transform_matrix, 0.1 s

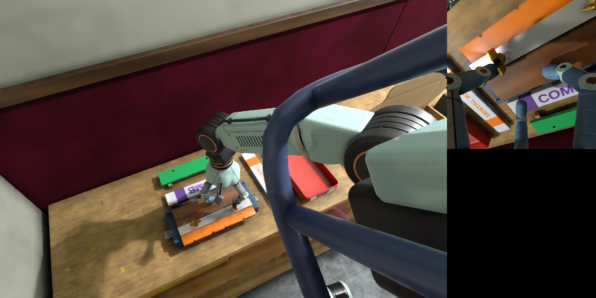R 401 259 69, -5 -4 -100, 81 59 -6, 65, tips 0 -42 144, 34 20 143, -34 20 143. Base. Camera 2 374 783, 61 -18 -77, -31 -95 -3
matrix: -0.591 0.805 -0.050 0.401 0.807 0.589 -0.036 0.259 0.000 -0.062 -0.998 0.069; gripper: 0.065; thumb: 0.000 -0.042 0.144; index: 0.034 0.020 0.143; middle: -0.034 0.020 0.143
base: 0.000 0.000 0.000

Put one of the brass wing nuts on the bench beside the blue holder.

matrix: -0.636 0.770 -0.038 0.389 0.771 0.636 -0.026 0.256 0.004 -0.046 -0.999 0.069; gripper: 0.047; thumb: 0.000 -0.030 0.135; index: 0.028 0.016 0.136; middle: -0.028 0.016 0.136
